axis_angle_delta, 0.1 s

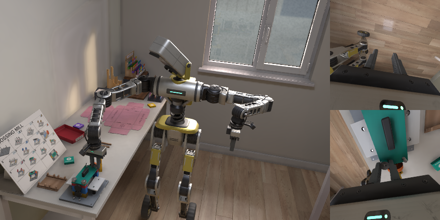R 571 -315 109, -1 0 -100, -4 -100 0, 23. L 329 370 229, 0 -2 -100, 100 0 0, 40. Base. Camera 1707 286 1072, -88 -19 -44, -24 97 6

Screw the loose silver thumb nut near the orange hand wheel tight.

right position: 0.4 0.0 0.0; rotation: 0.00 -0.03 -1.00 25.5; gripper: 1.3
left position: 0.1 0.0 0.0
